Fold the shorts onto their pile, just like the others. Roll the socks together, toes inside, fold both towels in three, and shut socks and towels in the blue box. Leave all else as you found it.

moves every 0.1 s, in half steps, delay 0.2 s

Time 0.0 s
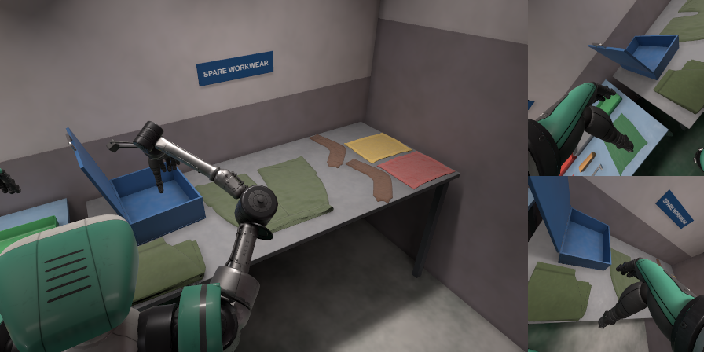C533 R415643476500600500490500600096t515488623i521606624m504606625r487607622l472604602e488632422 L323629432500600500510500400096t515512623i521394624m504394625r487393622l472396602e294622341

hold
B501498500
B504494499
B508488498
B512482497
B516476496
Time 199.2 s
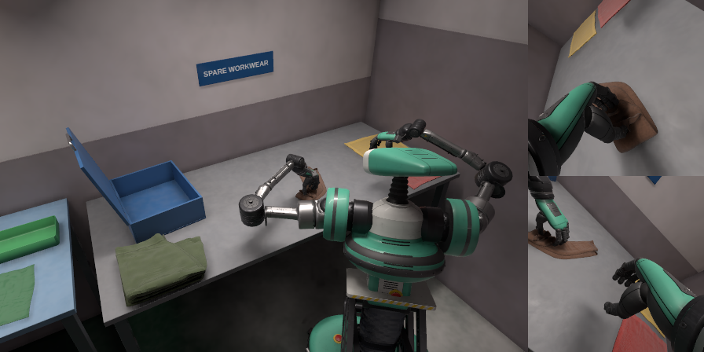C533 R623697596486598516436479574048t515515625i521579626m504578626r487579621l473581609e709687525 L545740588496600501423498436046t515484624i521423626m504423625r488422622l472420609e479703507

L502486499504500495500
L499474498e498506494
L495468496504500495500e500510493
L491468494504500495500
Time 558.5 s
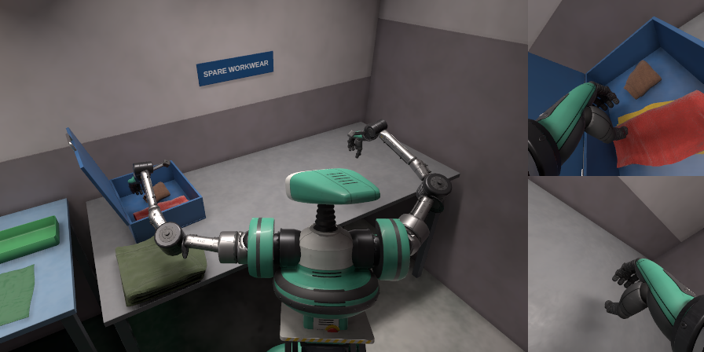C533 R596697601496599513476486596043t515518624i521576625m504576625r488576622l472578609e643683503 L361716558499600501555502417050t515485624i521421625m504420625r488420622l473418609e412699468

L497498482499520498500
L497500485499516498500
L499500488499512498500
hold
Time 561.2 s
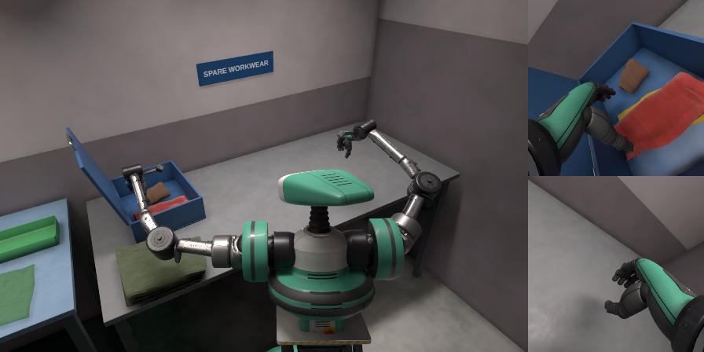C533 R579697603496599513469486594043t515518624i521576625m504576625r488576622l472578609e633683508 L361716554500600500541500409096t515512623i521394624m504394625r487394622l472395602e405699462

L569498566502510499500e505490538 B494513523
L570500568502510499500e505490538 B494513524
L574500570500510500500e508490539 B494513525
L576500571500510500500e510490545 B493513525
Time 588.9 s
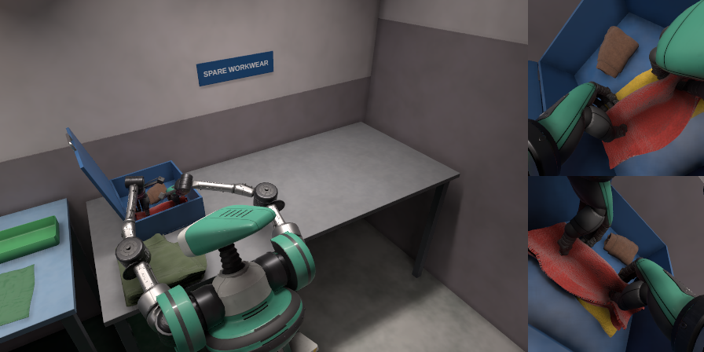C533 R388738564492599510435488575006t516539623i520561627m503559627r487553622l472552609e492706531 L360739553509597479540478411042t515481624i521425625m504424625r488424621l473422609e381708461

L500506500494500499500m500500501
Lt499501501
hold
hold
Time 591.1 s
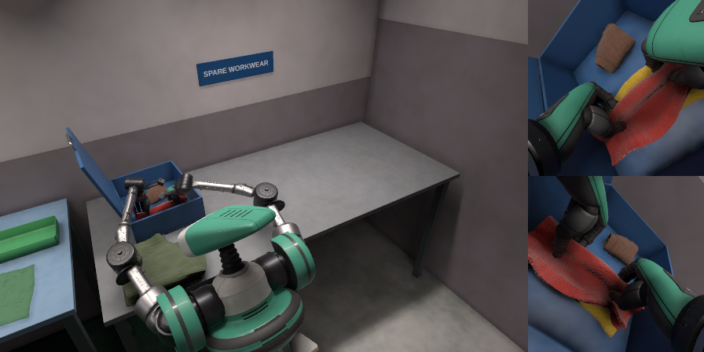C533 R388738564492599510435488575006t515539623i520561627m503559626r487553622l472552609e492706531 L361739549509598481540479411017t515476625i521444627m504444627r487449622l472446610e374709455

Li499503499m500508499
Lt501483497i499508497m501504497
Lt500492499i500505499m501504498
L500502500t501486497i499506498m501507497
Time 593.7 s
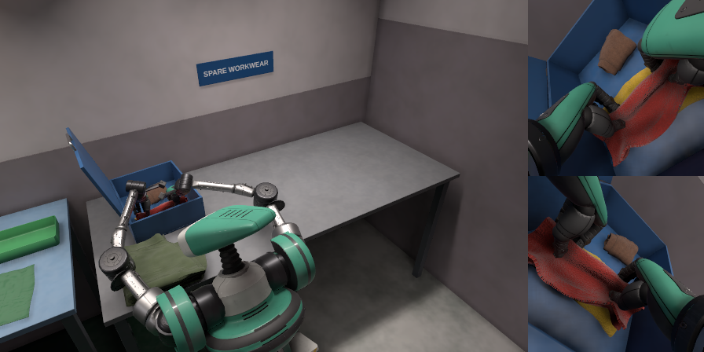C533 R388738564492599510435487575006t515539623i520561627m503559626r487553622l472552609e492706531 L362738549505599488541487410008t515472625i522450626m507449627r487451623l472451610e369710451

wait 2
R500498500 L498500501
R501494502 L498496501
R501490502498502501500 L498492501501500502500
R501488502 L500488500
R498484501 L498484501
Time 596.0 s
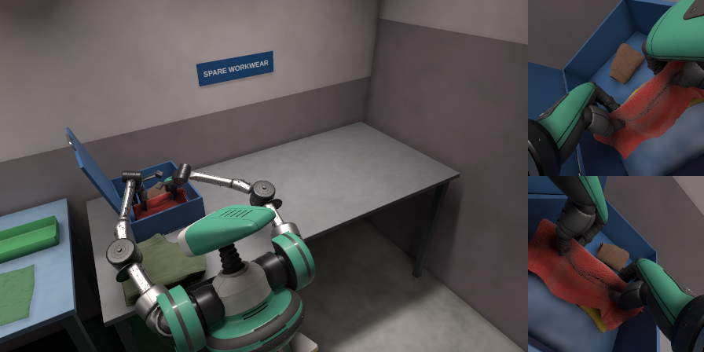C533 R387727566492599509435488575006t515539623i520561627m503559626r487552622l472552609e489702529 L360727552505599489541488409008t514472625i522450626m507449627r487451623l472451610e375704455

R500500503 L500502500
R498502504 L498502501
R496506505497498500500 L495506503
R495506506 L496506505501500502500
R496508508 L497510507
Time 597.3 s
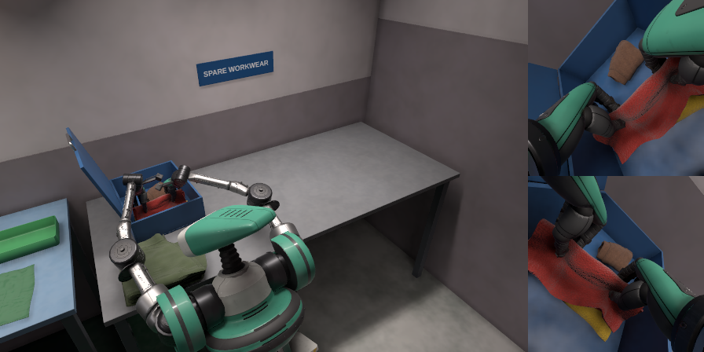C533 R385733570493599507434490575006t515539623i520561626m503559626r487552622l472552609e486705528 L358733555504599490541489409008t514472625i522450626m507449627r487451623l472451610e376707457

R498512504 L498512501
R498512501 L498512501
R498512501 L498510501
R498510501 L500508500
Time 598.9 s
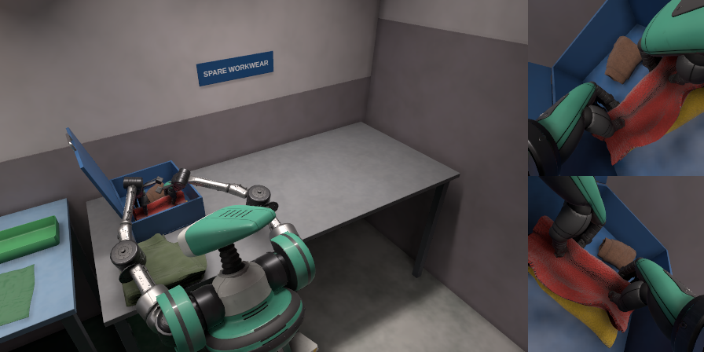C533 R383736572492599509434488574023t515531623i521568626m504569626r487570623l471571611e485707529 L357737556504599491541490409022t515472624i522436627m504435626r486434623l470433611e377709458

R495500503502500503500t500483499i500504500r500503499l501505499 L500500503t501512499i499493498m500494499r501494499l501493499
R496500505504500502500 L500498503i500498499
R496500505504500502500t500494500 L500498503501500502500
R496498505t500498500 L500498503t500501500
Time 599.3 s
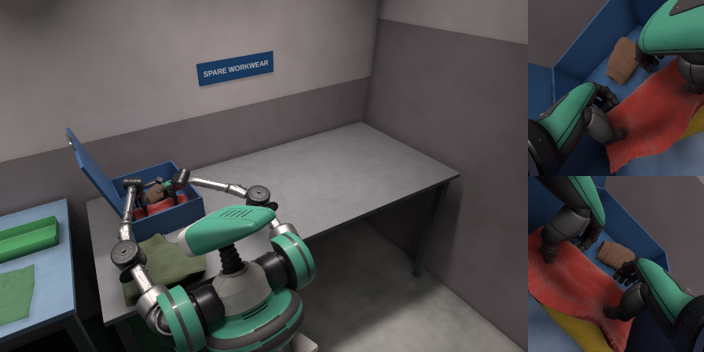C533 R382736573490599511435485574059t515507623i521581625m504581625r487581622l472582609e484707528 L356737557504600492541491409054t515489623i520421625m504421625r487422622l472420610e377709458

R496498505502500503500t500500501 L498500504t500497501
R495498506t500502501 Lt500495501
R495500506t500505501 L498500504503500500500t500495501
R495500506t500507501 Lt499496500
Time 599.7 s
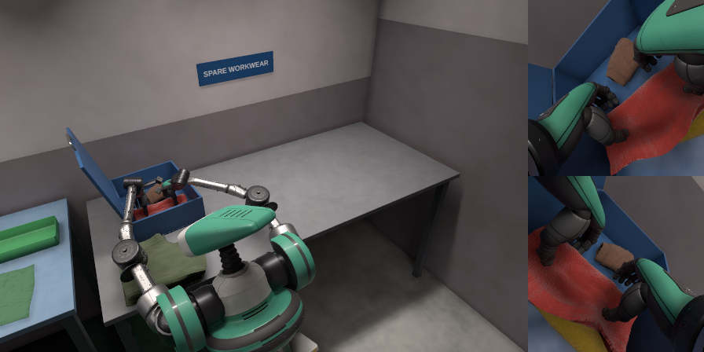C533 R381736575489599513435483574061t515505624i521580625m504581625r487581622l473583609e484707528 L356737558504600492541491409052t515488624i520421625m504421625r487421622l472419609e378709459

Rt500507500 L498500501t499496500
Rt500507500
hold
R500498500t500504500
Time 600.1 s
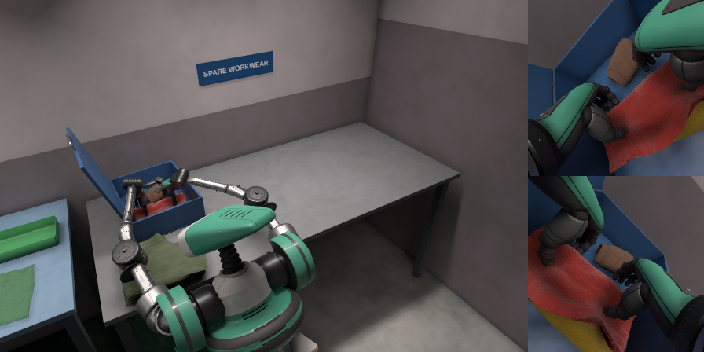C533 R380736575489599513435483574054t515512624i521580625m504581625r487581622l473583609e483708528 L356737558504600493541492409048t515484624i520421625m504421625r487421622l472419609e377709459

Rt500504500
Rt500503500 Lt501499500
hold
Lt501500500
Rt500501500
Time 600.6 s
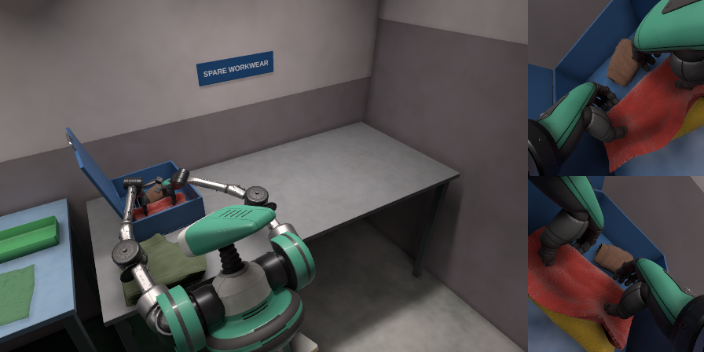C533 R380736575488599513435483574051t515515625i521580625m504581625r487581622l473583609e483707528 L356737558504600493541492409048t515484624i520421625m504421625r487421622l472419609e377709459

R500496500 L500498503501500502500
R500488500504502502500 L498494504
R501476502505502504500t500500499 L499488506
R503466500505500504500 L499482506
R507458500502498503500t500499500 L501476504t500501500
R510452497502498503500 L501472502
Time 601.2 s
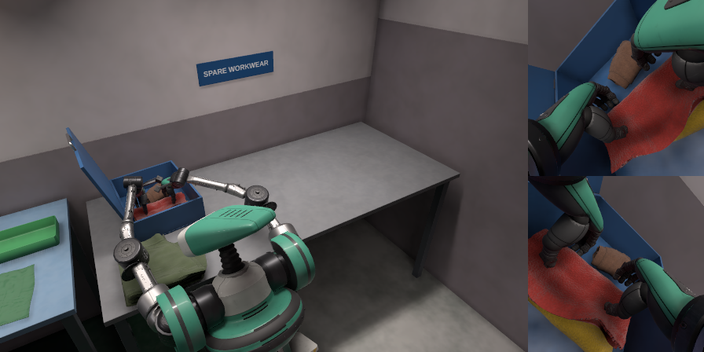C533 R380731576487598516436479574051t515515624i521580625m504581625r487581622l473583609e483706528 L356734560503600494541493409048t515484624i520421625m504421625r487421622l472419609e380708460

R515448497501498502500t500499501 L500470500
R517448496500496500500t500499500 L500472500
R520450498 L500472500501500502500
R526450499499496498500 L502472499
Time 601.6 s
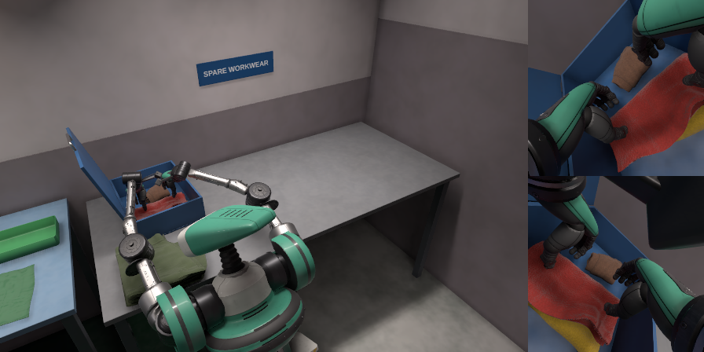C533 R383722575485598516434478572052t515514624i521580625m504581625r487581622l473583609e485702527 L356729560503600494541493409049t515485624i520421625m504421625r487421622l472419609e384705463

R530452498499494498500 L504472499503500500500
R535454497499494498500 L504470499504498502500
R537458500499494498500 L506470501504498502500
R540462501499494498500 L506472501504498502500
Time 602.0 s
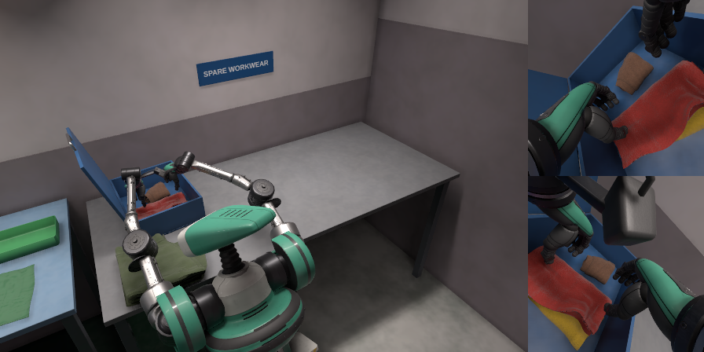C533 R390711575486598515431480570052t515513624i521580625m504581625r487581622l473583609e489698528 L356723560502600496542496409049t515485624i520421625m504421625r487421622l472419609e386702463

R540468501499496498500 L508472501504498502500
R540474501498496497500 L510472500504498502500
R541476503498496497500 L510472500504498502500
R542476504497496500500 L510474500504498502500
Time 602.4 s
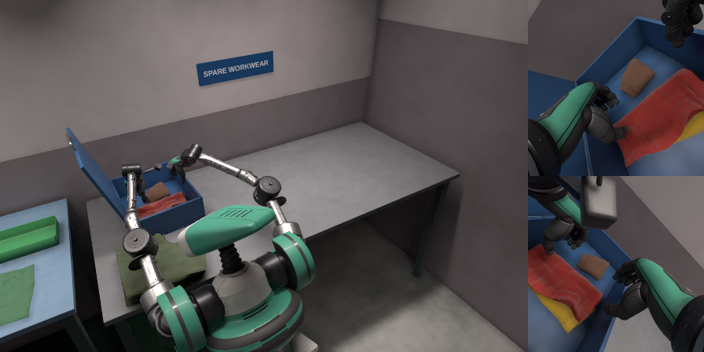C533 R398705575487598513429481568052t515513624i521580625m504581625r487581622l473583609e495696529 L358718560501600498543498410049t515485624i520421625m504421625r487421622l472419609e387700463

R545478505497496500500 L510472500504498502500
R547480503498496497500 L511472502504498502500
R548482505498496497500 L511472502504498502500
R550482508499496498500 L513476501503498500500
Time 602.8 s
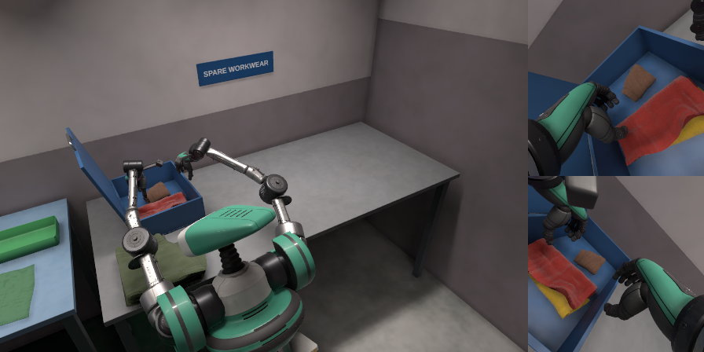C533 R406702576487599512427483566052t515513624i521580625m504581625r487581622l473583609e502696531 L359713561499600501544501410049t515485624i520421625m504421625r487421622l472419609e388698463

R553484509499496498500 L513476501503496500500
R555486508498496497500 L513474501504496502500
R552488507498496497500 L513474501504498502500
R549492507499496498500 L513478501503498500500
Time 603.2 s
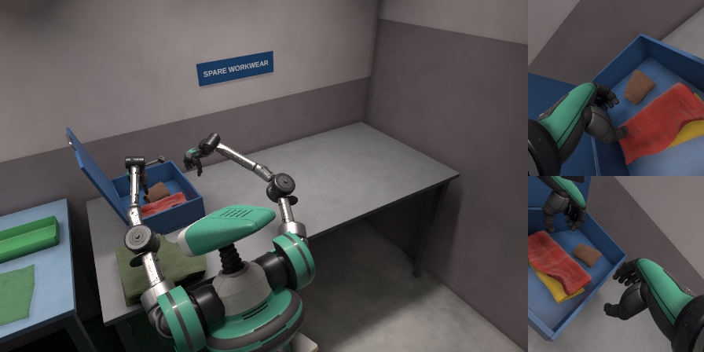C533 R417698578489599510425485564052t515513624i521580625m504581625r487581622l473583609e509696532 L362707561498600504546504411049t515485624i520421625m504421625r487421622l472419609e390695463

R545496507499496498500 L513482501503498500500
R537498508 L510484500
R522498504 L504490499
R510498500
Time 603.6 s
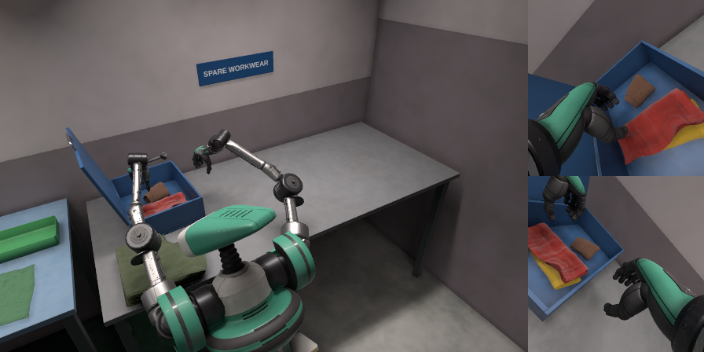C533 R426698580489599509423486563052t515513624i521580625m504581625r487581622l473583609e516697533 L364704562497600505547506412049t515485624i520421625m504421625r487421622l472419609e391694463

L502498499
hold
hold
R502494499 L500494497501500502500
R500484497e501484494 L500484497e507486495
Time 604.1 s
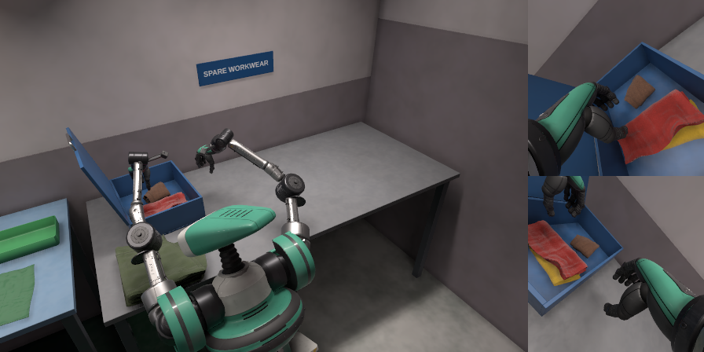C533 R426698580490599509423486563052t515513624i521580625m504581625r487581622l473583609e517697533 L364704562497600505547506412049t515485624i520421625m504421625r487421622l472419609e392694463

R502470496e500474490 L502470496e524472500
R503456493501500502500e501462487 L507450493503500500500e544452500
R505452494e500456486 L513424483504500502500e543436491
R502450496e496450483 L516388474507500507500e538418480
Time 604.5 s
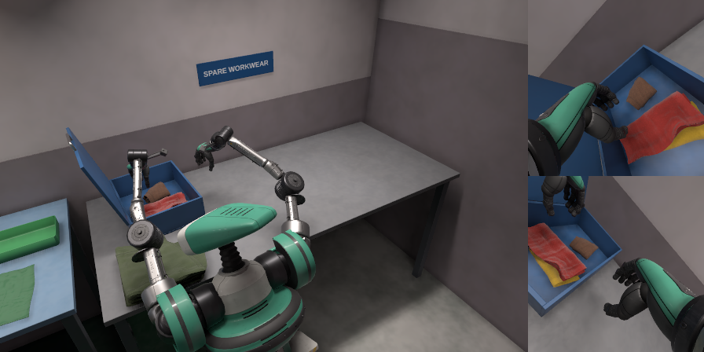C533 R427692579489599509423486563052t515513624i521580625m504581625r487581622l473583609e517692531 L365697561497600506547507412049t515485624i520421625m504421625r487421622l472419609e396688462

R499438498501500502500e495438479 L522350465510500507500e538398468
R500440497e495438479 L525348460512500506500e536402467
R502446499e495440479 L523362464510500507500e530410469
R501454502e496442481 L518382470509500506500e522418469
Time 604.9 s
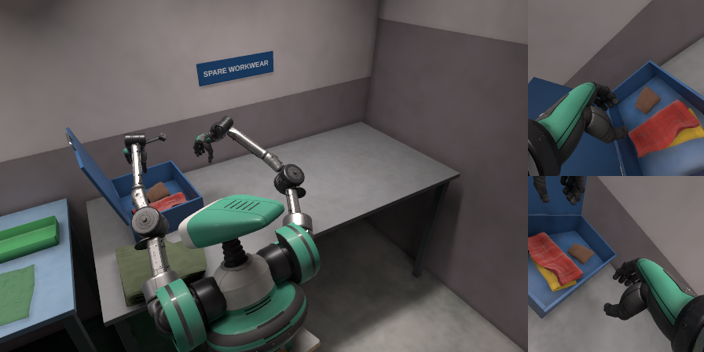C533 R427680579488599510423485563052t515513624i521580625m504581625r487581622l473583609e516680527 L369671554492599513546515413049t515485624i520421625m504421625r487421622l472419609e404669457

R498454501e496442481 L518384470508500504500e522420469
R499452498e495442479 L521384468508500504500e522420469
R500450497e493442480 L523386467506500505500e522422469
R500452500e493444480 L523390467506500505500e519424472
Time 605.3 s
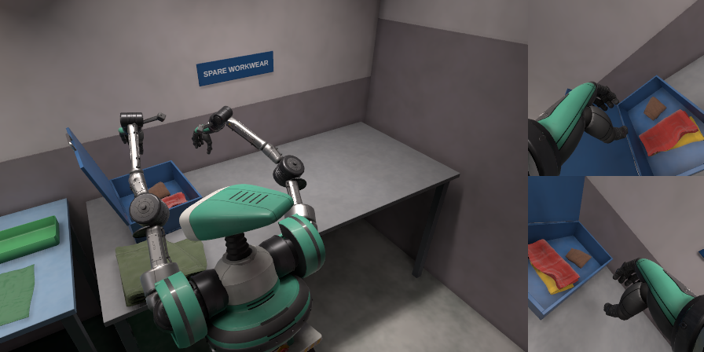C533 R427669579489599510424485563052t515513624i521580625m504581625r487581622l473583609e515668523 L373643547488597520545523414049t515485624i520421625m504421625r487421622l472419609e409652451

R500456503e493444480 L521394470506500505500e519426472
R500448500e492442479 L521390468508500504500e522424472
R503436493503500500500e497438478 L520394469507500503500e522426472
R508424487504500502500e505434479 L521398468505500504500e517430473
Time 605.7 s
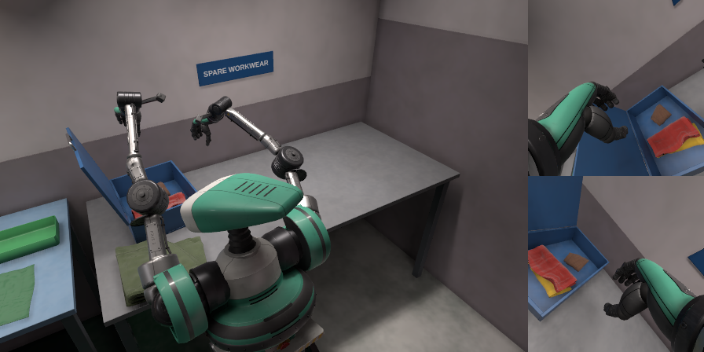C533 R427658579488599510423485563052t515513624i521580625m504581625r487581622l473583609e513656519 L378621541484595525544530415049t515485624i520421625m504421625r487421622l472419609e413636445

R512410479507500503500e512430479 L521402468505500504500e517432473
R514404478508500504500e514428478 L520402469505500504500e519432474
R514404478506500505500e514430478 L519404472505500504500e517434476
R515408480505500504500e513432481 L517408473505500504500e515436477
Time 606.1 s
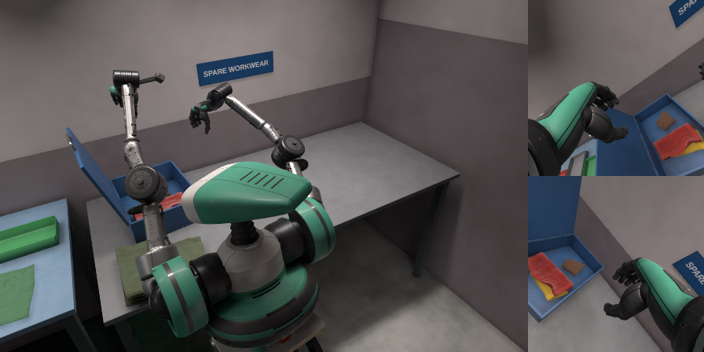C533 R429640575486598514424480562052t515513624i521580625m504581625r487581622l473583609e515642514 L382601535482594530543535417049t515485624i520421625m504421625r487421622l472419609e417622439

R515410480505500504500e512432479 L517410473505498504500e515436477
R512412479505500504500e513434481 L517412473504498502500e515438477
R512420482505500504500e514438482 L517422476502500503500e510440480
R510436486504500502500e515446487 L512438482501500502500e485450479
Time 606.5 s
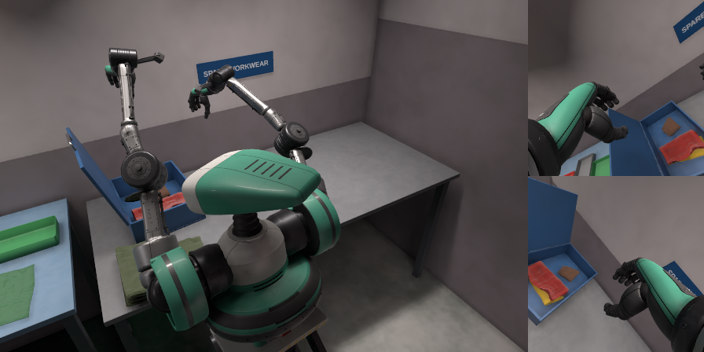C533 R432622571483597517424476561052t515513624i521580625m504581625r487581622l473583609e517629510 L386583529479592533543539419049t515485624i520421625m504421625r487421622l472419609e420608434

R507456490e511462492 L507458490501500502500e484464484
R501478494e507480495 L501476494e493484490
R500494500500500500500 Le503498498
L500498500
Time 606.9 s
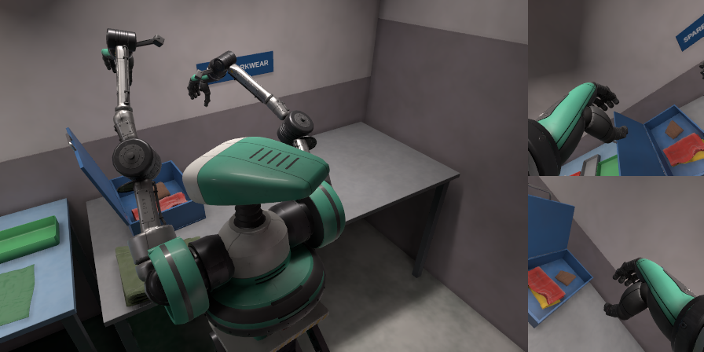C533 R433615569483597519425475561052t515513624i521580625m504581625r487581622l473583609e519620508 L387576527478591534542540419049t515485624i520421625m504421625r487421622l472419609e419600431

hold
hold
hold
L494500495506496498500t500503500i501498501m500497501r500497500l501497500
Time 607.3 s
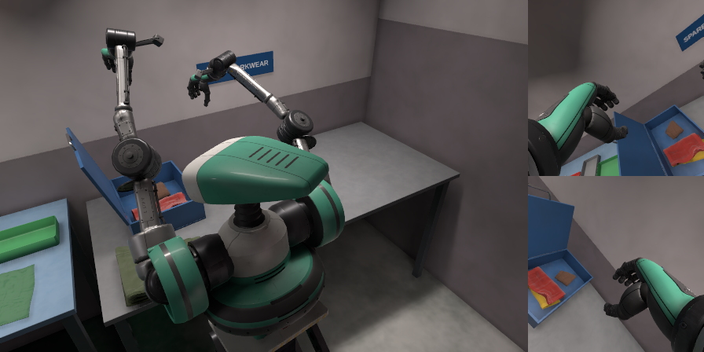C533 R433614570483597519425475561052t515513624i521580625m504581625r487581622l473583609e519620508 L387576527478591534542540419049t515485624i520421625m504421625r487421622l472419609e419600431

R499498498 L484512494509490496500t500506500i501494501m500494501r500494500l501496500
L469526490513484493500i500495500m500495500l501496500e406524469
L463530490516480491500l500497500e420524467
L459534487519478489500
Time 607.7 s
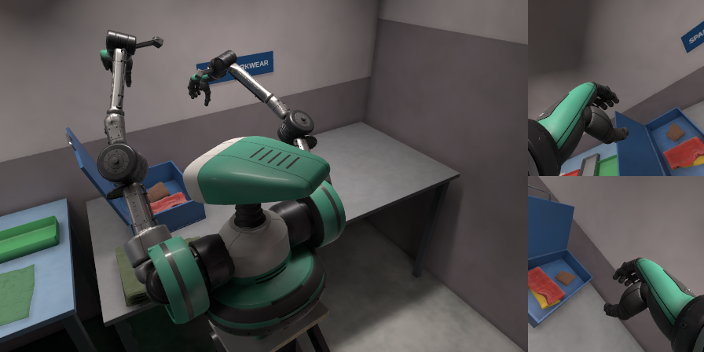C533 R433614570483597519425474561052t515513624i521580625m504581625r487581622l473583609e519620508 L384578526478590537548544424058t515489624i521416626m504416626r487416622l473415609e406604428

L461534486521476488500
L458540486521474488500
L458540486523474488500
L456540487523474488500
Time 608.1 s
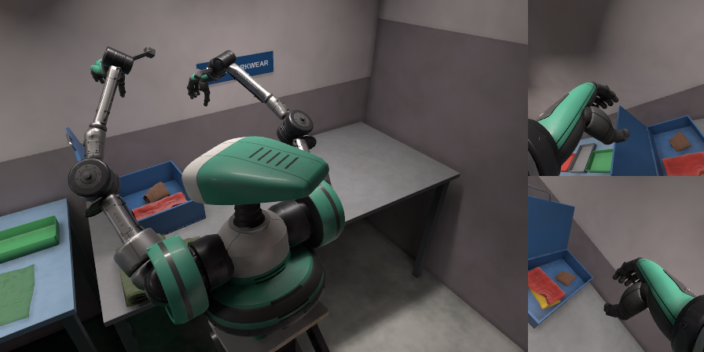C533 R433614569483597519425474561052t515513624i521580625m504581625r487581622l473583609e519620508 L374587524477585547565549443060t515491624i521416625m504416625r487415622l473413609e391610421

L455538488521474488500
L456538487521474488500
L456538487521472488500
L456540487522472489500e476522480
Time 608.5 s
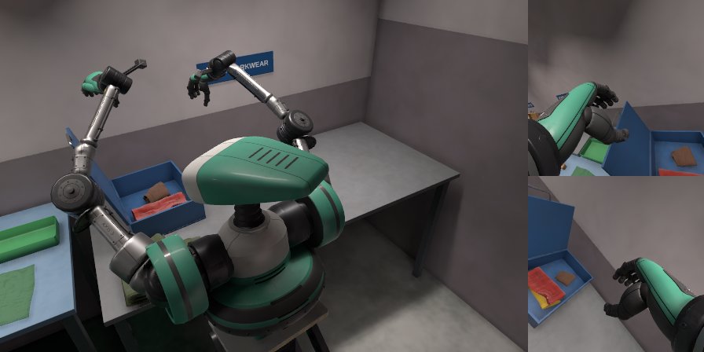C533 R433614570483597519425475561052t515513624i521580625m504581625r487581622l473583609e519620508 L365595522474579556578551464060t515491624i521416625m504416625r487415622l473413609e383616416

L457540489522474489500
L456538487523474488500
L456538487522474487500
L457540489521472488500
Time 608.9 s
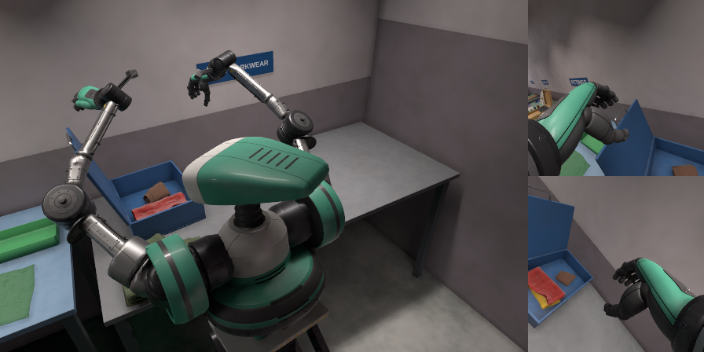C533 R433614570483597519425475561052t515513624i521580625m504581625r487581622l473583609e519620508 L357602520470573562586549485060t515491624i521416625m504416625r487415622l473413609e378621412

L457540489521472488500
L457540489522474489500
L456540487522474489500
L456540487522472489500e493518500
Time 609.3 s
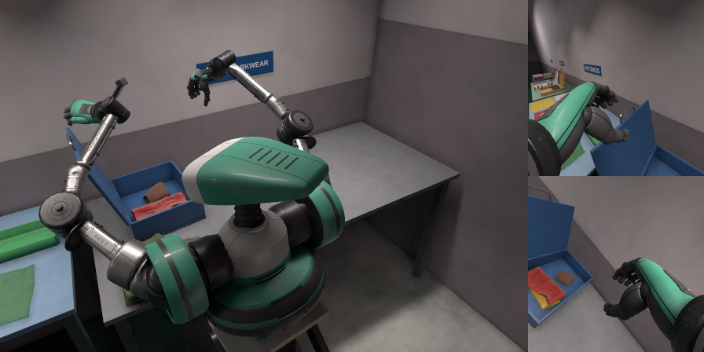C533 R433614570483597519425474561052t515513624i521580625m504581625r487581622l473583609e519620508 L347611517463564567591541512060t515491624i521416625m504416625r487415622l473413609e375627412

L457540489521472488500e497512502
L457538489521474488500
L459540490522474489500
L459536490520476490500
